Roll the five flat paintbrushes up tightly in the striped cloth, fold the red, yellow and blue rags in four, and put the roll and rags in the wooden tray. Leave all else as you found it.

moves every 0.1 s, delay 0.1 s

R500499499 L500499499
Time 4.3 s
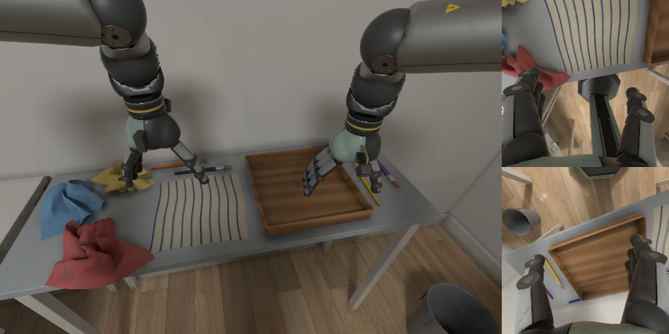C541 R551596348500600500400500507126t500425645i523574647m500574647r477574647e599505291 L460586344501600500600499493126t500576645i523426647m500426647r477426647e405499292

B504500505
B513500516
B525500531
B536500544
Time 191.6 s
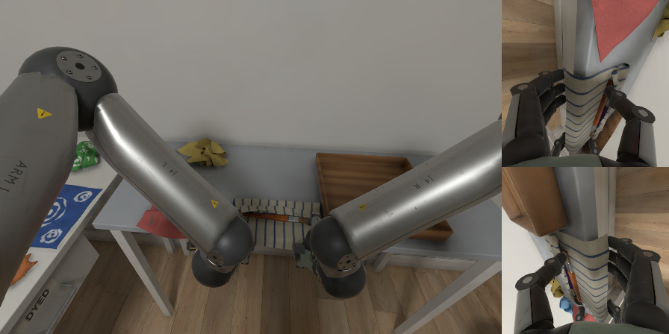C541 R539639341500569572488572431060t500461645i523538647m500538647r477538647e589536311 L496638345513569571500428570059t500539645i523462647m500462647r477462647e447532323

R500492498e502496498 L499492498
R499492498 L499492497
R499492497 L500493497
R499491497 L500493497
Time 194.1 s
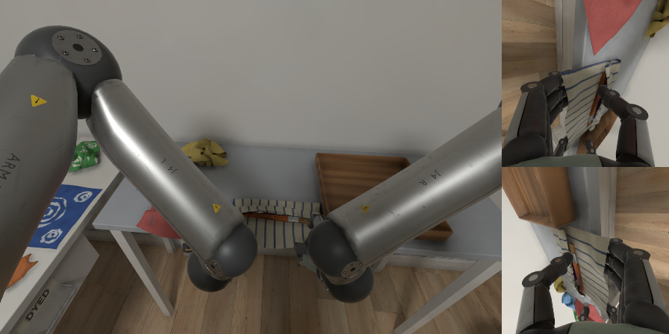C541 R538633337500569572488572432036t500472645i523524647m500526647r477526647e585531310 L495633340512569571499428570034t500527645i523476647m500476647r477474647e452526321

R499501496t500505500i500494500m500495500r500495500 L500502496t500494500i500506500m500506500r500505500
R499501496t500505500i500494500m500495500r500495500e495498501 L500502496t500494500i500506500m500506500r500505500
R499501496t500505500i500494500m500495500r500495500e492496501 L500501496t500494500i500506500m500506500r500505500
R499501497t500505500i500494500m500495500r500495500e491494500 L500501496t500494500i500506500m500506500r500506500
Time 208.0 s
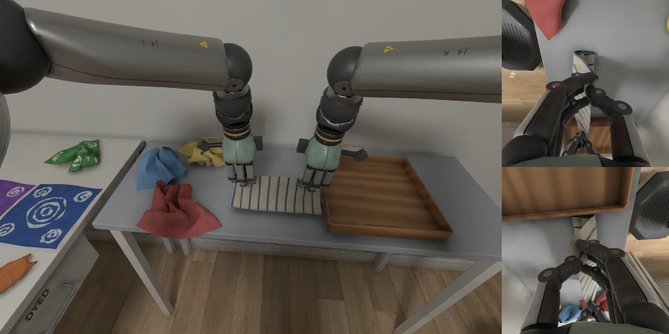C541 R540611365492599506491505401000t500493645i523494644m500509649r477497644e592518303 L498610368509599505508495600000t500507645i523506644m500492649r477502645e437516316

R500497502 L500498501
L500498501
hold
R500499499 L499499499
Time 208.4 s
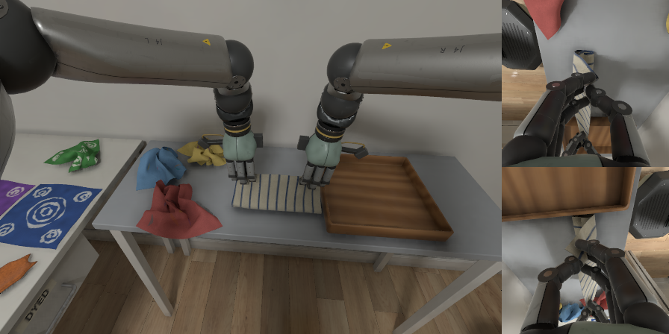C541 R540611365491600505491504400000t500493645i523494644m500509649r477497644e591518303 L499609369509600503508496600000t500507645i523506644m500492649r477502645e438516316

hold
hold
hold
hold
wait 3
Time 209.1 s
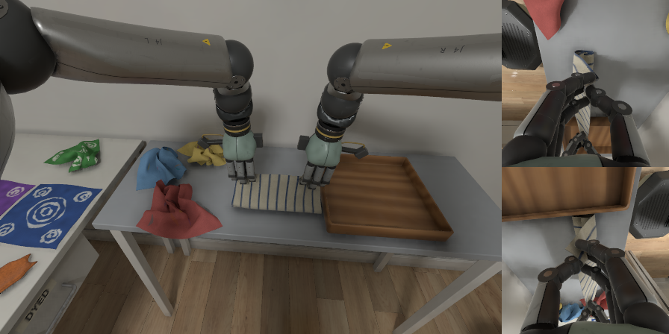C541 R540611366491600505491504400000t500493645i523494644m500509649r477497644e591518303 L498609369509600503508496600000t500507645i523506644m500492649r477502645e438516316

hold
hold
hold
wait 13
R500498500499500500500 L500498500499500501500
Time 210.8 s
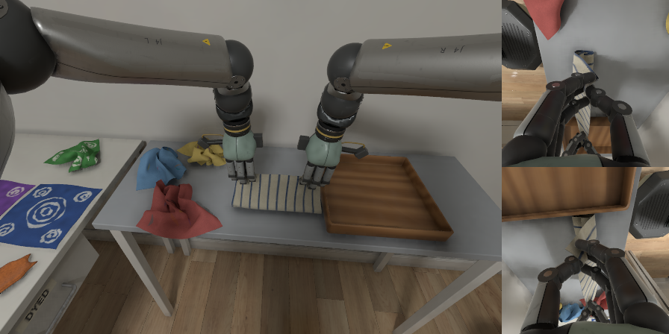C541 R540611366491600505491504400000t500493645i523494644m500509649r477497644e591518303 L498609369509600503508496600000t500507645i523506644m500492649r477502645e438516316

R500497501 L500497501
R500496502499500500500 L500496502499500500500
R500496502499500500500 L500496502499500500500
R500496502498500499500 L500496502
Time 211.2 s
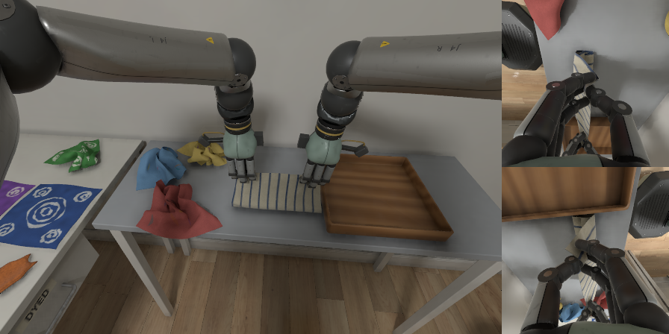C541 R540610366491600503491503400000t500493645i523494644m500509649r477497644e589518303 L498609369509600502508498600000t500507645i523506644m500492649r477502645e439516316

R500497502 L500496502499500500500
R500497502499500500500 L500497502498500500500
R500497501 L500498501
L500498500
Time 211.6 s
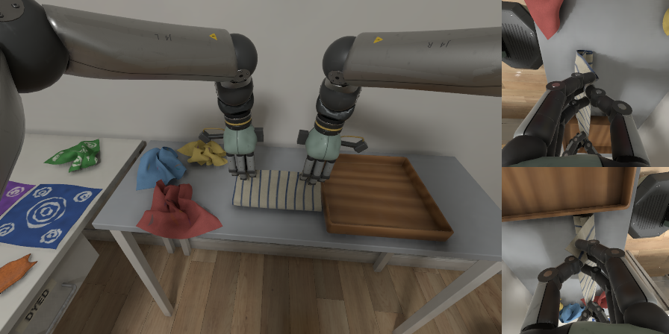C541 R540609368492600501491500400000t500493645i523494644m500509649r477497644e587517304 L499607371509600499508500600000t500507645i523506644m500492649r477502645e442516316

hold
R500499499
hold
R500499499
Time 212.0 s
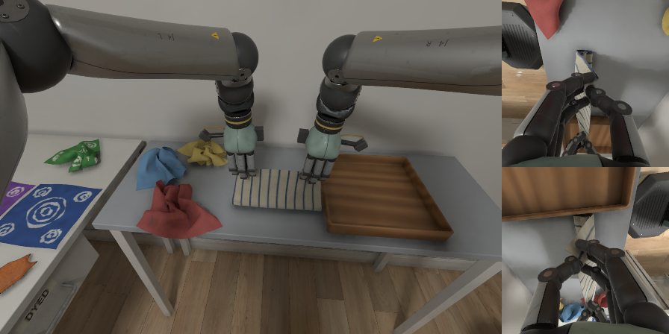C541 R540608368492600501491500400000t500493645i523494644m500509649r477497644e586517304 L499607371509600499508500600000t500507645i523506644m500492649r477502645e442516316

hold
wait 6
L500499499
hold
hold
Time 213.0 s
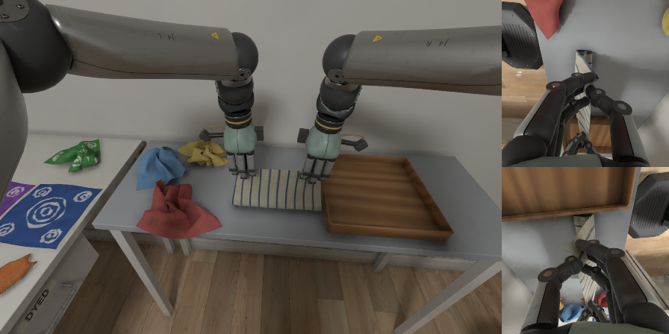C541 R540608368492600501491500400000t500493645i523494644m500509649r477497644e586517304 L499607371509600499508500600000t500507645i523506644m500492649r477502645e442516316

hold
hold
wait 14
R500500500499500500500 L500500501
R500500502 L500500503499501500500
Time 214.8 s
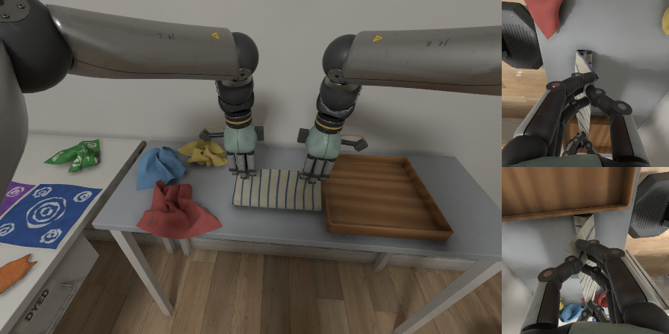C541 R540608368492600501491500400000t500493645i523494644m500509649r477497644e586517304 L499607371509600499508500600000t500507645i523506644m500492649r477502645e442516316

R500502505498499500500 L500502506498501501500
R501502508497499500500 L500503509498500501500
R501503509497500501500 L501504510498500500500
R500503509498500501500 L501503510498500500500
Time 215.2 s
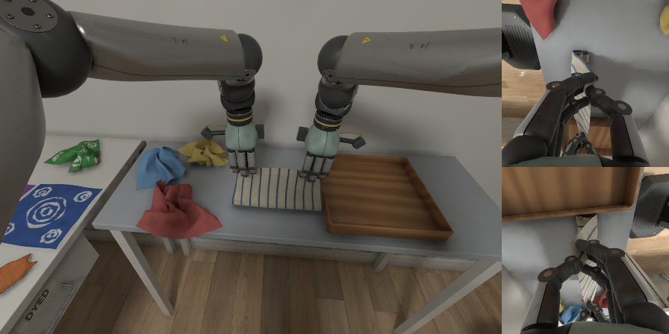C541 R540609371491600497492496400000t500493645i523494644m500509649r477497644e582519306 L499608375508600496509503600000t500507645i523506644m500492649r477502645e447518317

R500504508498500500500 L501504510498500500500
R501504508498500500500 L500505509498500500500
R501505508498500500500 L500505509498500500500
R501506507498500500500 L500506509498500500500
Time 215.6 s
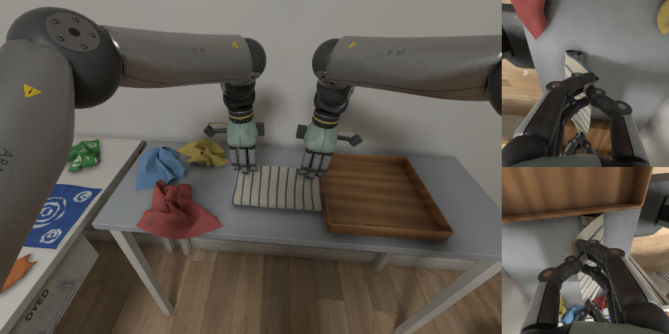C541 R540611375491599494492493401000t500493645i523494644m500509649r477497644e576522309 L499611379508599493509507599000t500507645i523506644m500492649r477502645e454522318

R501507507498500500500 L501507508498501501500
R501507507498500500500 L501507507498501501500
R501508506498500500500 L501508506498500500500
R500509506498500500500 L500509506498500500500e521523502
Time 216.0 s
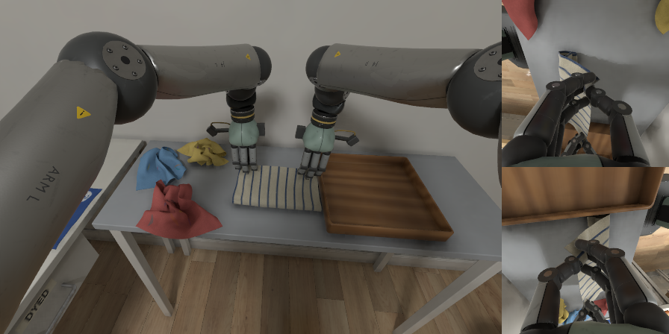C541 R541615379491599490493489401000t500493645i523494644m500509649r477497644e569526311 L500614383507599489510511599000t500507645i523506644m500492649r477502645e462527319

R500509506498500500500 L499509506498500500500e523526501
R501509505498499500500 L500508505e520524500
R501509505
R500508503499500500500e482523505 L500501498500500500500
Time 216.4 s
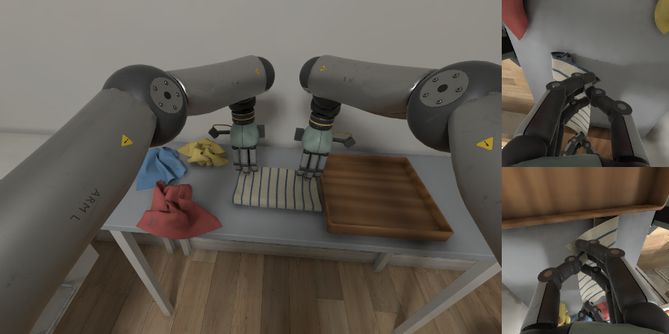C541 R541619382491599487494486401000t500493645i523494644m500509649r477497644e561533313 L500618386507599486510513599000t500507645i523506644m500492649r477502645e470536319

R500505500
hold
hold
hold
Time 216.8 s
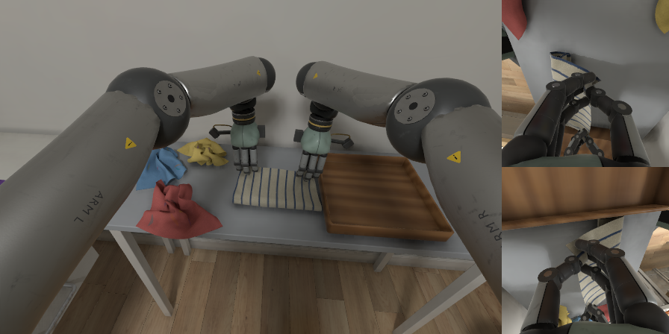C541 R541621383491599486493485401000t500493645i523494644m500509649r477497644e557537314 L500618386507599486510513599000t500507645i523506644m500492649r477502645e471537319

hold
hold
R500499497 L498500497
hold
R501499497 L499499497
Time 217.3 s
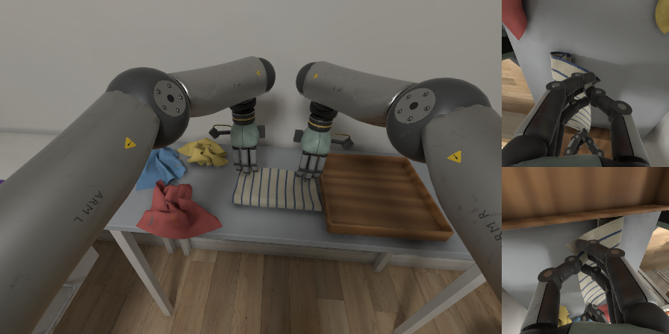C541 R541621383491599486494485401000t500493645i523494644m500509649r477497644e557537314 L500618386507599486510513599000t500507645i523506644m500492649r477502645e470537320

hold
hold
hold
hold
hold
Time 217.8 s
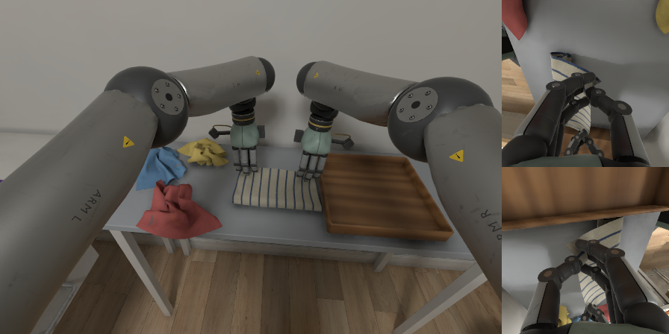C541 R541621383491599486494485401000t500493645i523494644m500509649r477497644e558537314 L500618386507599486510513599000t500507645i523506644m500492649r477502645e470536320

hold
hold
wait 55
R500501498501500500500 L499501498501500500500
R500503498503500500500 L499504499503500500500
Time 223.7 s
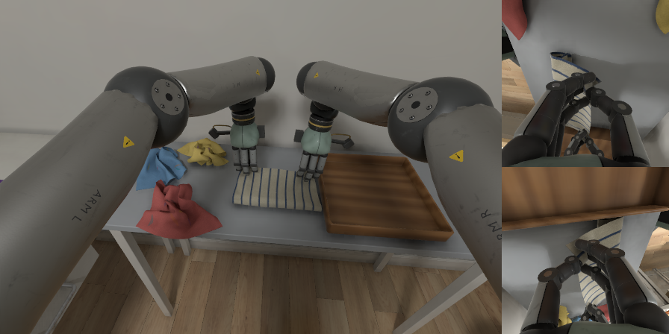C541 R541621383491599486494485401000t500493645i523494644m500509649r477497644e558537314 L500618386507599486510513599000t500507645i523506644m500491649r477502645e470536320

R501506499506501500500 L499508501506499499500
R501508501509501499500 L500512502508499499500
R500511502509501499500 L500514503507499499500
R499513502507501500500 L500516503506499499500
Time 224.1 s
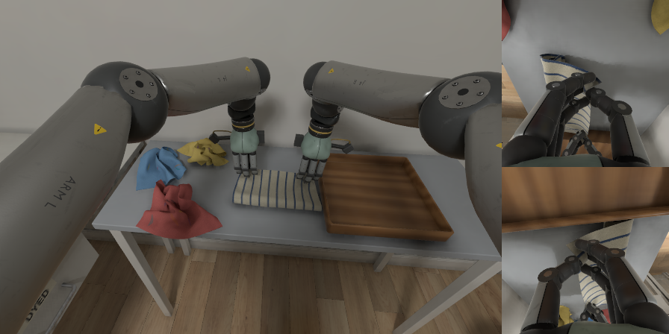C541 R542624384491600496492495400000t500493645i523494644m500509649r477497644e567536314 L500623387508600495509504600000t500507645i523506644m500491649r477502645e463535321

R500514502 L500516503
R500512502 L500514502
R500508500501500500500 L500510500
R500504499 L499505499
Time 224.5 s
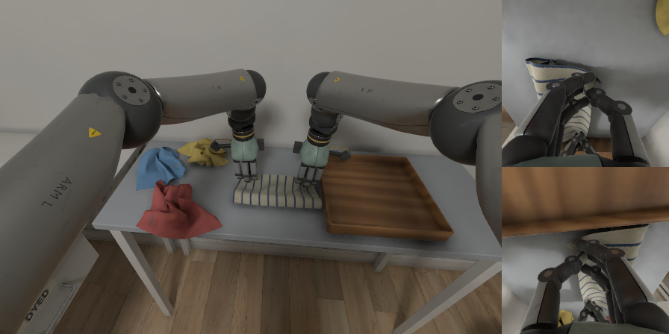C541 R542630386491600500491499400000t500493645i523494644m500509649r477497644e571538314 L500630389509600499508501600000t500507645i523506644m500491649r477502644e460539322

L499501498
hold
hold
hold
